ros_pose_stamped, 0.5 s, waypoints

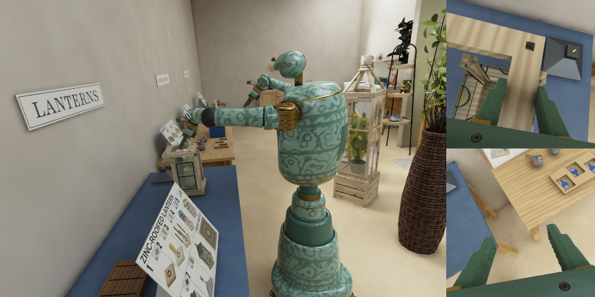R 508 -358 403, 64 11 -76, 17 -99 0, 66. L 668 213 277, 51 29 -81, 50 -87 0, 36. Base. Camera -246 1218 689, 50 -80 -33, -86 -50 -10
right_pose: {position: {x: 0.5076, y: -0.3580, z: 0.4025}, orientation: {x: -0.935, y: -0.080, z: -0.345, w: 0.031}}
right_gripper: {position: 0.0661}
left_pose: {position: {x: 0.6680, y: 0.2130, z: 0.2773}, orientation: {x: -0.920, y: -0.247, z: -0.296, w: 0.078}}
left_gripper: {position: 0.0364}
base: {forward: 0.0000, left: 0.0000, turn_left: 0.000}

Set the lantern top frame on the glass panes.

right_pose: {position: {x: 0.5077, y: -0.3589, z: 0.4022}, orientation: {x: -0.935, y: -0.079, z: -0.345, w: 0.032}}
left_pose: {position: {x: 0.6700, y: 0.1714, z: 0.2556}, orientation: {x: -0.919, y: -0.245, z: -0.296, w: 0.081}}
left_gripper: {position: 0.0264}
base: {forward: -0.0001, left: -0.0002, turn_left: 0.000}
